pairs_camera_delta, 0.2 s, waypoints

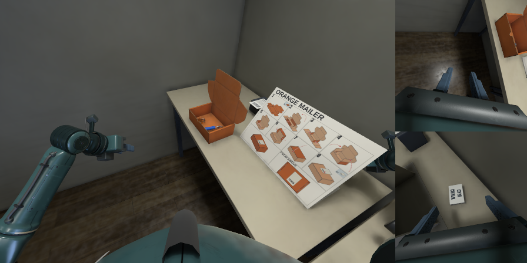R 623 107 648, -1 11 99, 100 -1 1, 110. L -269 68 585, 20 23 95, 97 -17 -16, 40. Base. Head -4 43. Camera 609, 0 -73 -68

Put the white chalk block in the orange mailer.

R: position x=+0 y=+12 z=+6 rotation rx=+0.3 ry=+1.0 rz=+1.3 | L: position x=+0 y=-1 z=+0 | base forward=+0 left=+0 turn_left=+0.0 | head pan=+0.6 tilt=-0.1
